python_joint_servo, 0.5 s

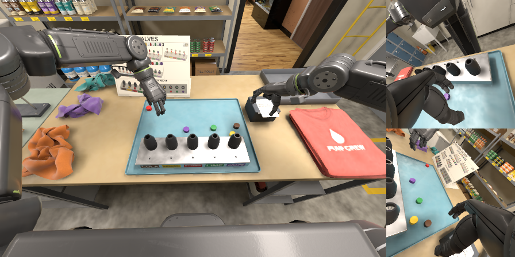R joints 122 74 -122 117 92 -49 9, 486 -266 175, 0 0 -100, 83 56 0, 65, tips 12 0 104, 20 78 106, 6 78 105, -8 34 56, -18 33 50. L joints 113 27 -127 76 146 -78 -108, 519 138 146, 11 11 -99, 74 66 16, 49, tips 13 -8 105, 20 -70 106, 5 -70 105, -8 -33 56, -18 -33 50. Torso joints 666. Base. Head -1 53. Camera 128 -3 527, 60 -1 -80, -2 -100 0
right.servo_j([2.133, 1.288, -2.124, 2.048, 1.601, -0.855, 0.165])
right.gripper.move(0.065)
right.move_thumb(0.012, 0.000, 0.104)
right.move_index(0.020, 0.078, 0.106)
right.move_middle(0.006, 0.078, 0.105)
right.move_ring(-0.008, 0.034, 0.056)
right.move_little(-0.018, 0.033, 0.050)
left.servo_j([1.967, 0.465, -2.220, 1.329, 2.541, -1.361, -1.878])
left.gripper.move(0.049)
left.move_thumb(0.013, -0.008, 0.105)
left.move_index(0.020, -0.070, 0.106)
left.move_middle(0.005, -0.070, 0.105)
left.move_ring(-0.008, -0.033, 0.056)
left.move_little(-0.018, -0.033, 0.050)
torso.move(0.666)
base.move(0.000, 0.000, 0.000)
head.move(-0.024, 0.924)

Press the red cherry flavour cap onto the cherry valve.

right.gripper.move(0.066)
right.move_index(0.020, 0.079, 0.105)
right.move_middle(0.006, 0.079, 0.105)
left.servo_j([1.866, 0.676, -2.078, 1.278, 2.379, -0.975, -0.996])
left.move_thumb(0.013, -0.009, 0.105)
left.move_ring(-0.008, -0.034, 0.055)
left.move_little(-0.017, -0.033, 0.050)
